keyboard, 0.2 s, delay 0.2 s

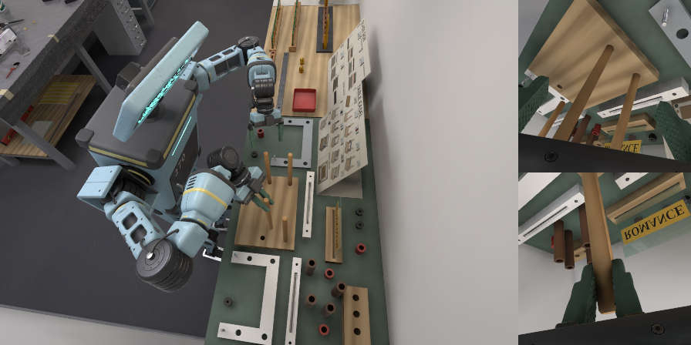R -47 789 361, 55 76 -34, 52 0 85, 17. L -50 870 677, -2 87 -50, 90 23 37, 110. Base. Camera 1084, -8 85 52, 100 9 0

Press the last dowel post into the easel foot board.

R> x17 B -4 4 -1.6
